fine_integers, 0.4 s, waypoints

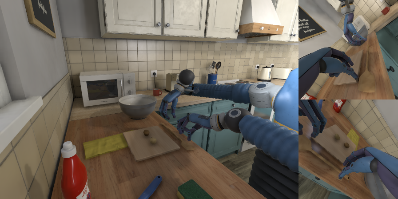R 571 -388 85, -3 -2 -100, 100 -1 -3, 26, tips 15 21 144, 23 62 142, 6 62 142, -10 63 137. L 594 -213 68, 24 -44 -87, -42 76 -50, 29, tips 15 -20 144, 24 -64 142, 6 -64 142, -8 -32 71. Camera 961 269 416, -35 -89 -29, -93 37 -1
57148,-38838,8505,-22326,-22050,576,2621,1492,2093,14448,2269,6208,14182,589,6220,14200,-1037,6306,13745,59388,-21256,6750,-7323,28227,-7604,2916,1518,-1977,14443,2359,-6371,14213,610,-6414,14184,-815,-3186,7062

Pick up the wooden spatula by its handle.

58561,-37954,4584,-22226,-22243,769,2653,1498,2061,14445,2278,6235,14202,636,6208,14206,-1039,6300,13748,59323,-21378,6316,-7327,28246,-7602,2929,1514,-1954,14448,2339,-6432,14207,609,-6432,14191,-813,-3185,7072
